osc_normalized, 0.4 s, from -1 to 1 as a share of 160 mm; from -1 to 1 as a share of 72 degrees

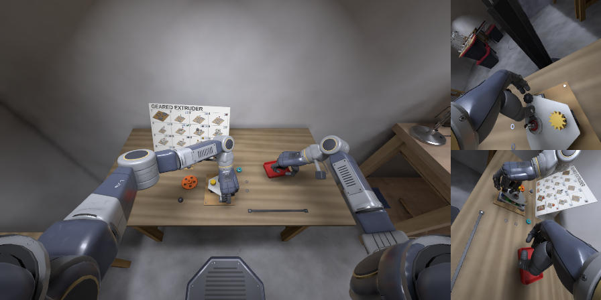R 481 -252 127, 0 0 -100, 34 94 0, 10, tips 17 29 107, 18 65 108, 6 43 74, -10 40 66, -21 39 60. L 412 2 68, 0 0 -100, 98 18 0, 36, tips 15 -21 124, 23 -72 125, 6 -72 125, -10 -40 63, -22 -39 57. Base. Head 0 50. Camera 111 -1 733, 64 0 -77, 0 -100 0

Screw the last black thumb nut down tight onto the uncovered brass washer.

[0.000, 0.000, 0.000, 0.000, 0.000, 0.000, 0.80, 0.000, 0.000, 0.000, 0.000, 0.000, 0.000, 0.000, 0.000, 0.000, 0.000, 0.000, 0.000, 0.000, 0.000, 0.000, 0.002, 0.003, 0.104, 0.000, 0.000, 0.000, 0.25, 0.000, 0.000, 0.000, 0.000, 0.000, 0.000, 0.000, 0.000, 0.000, 0.000, 0.000, 0.015, 0.004, 0.001, 0.010, 0.000, 0.000, 0.000, 0.000, 0.000]
